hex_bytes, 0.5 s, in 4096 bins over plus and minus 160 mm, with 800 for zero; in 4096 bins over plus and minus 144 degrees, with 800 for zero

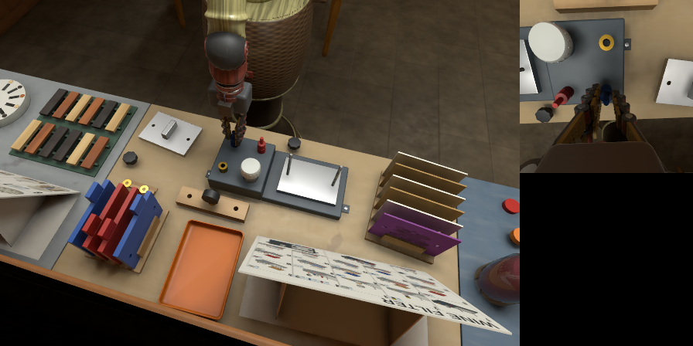R -60 688 518, 0 100 0, -96 0 27, 19. Base. Camera 785, 1 87 50, 100 -2 0

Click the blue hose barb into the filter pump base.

7FE806891800800800FF6800800800
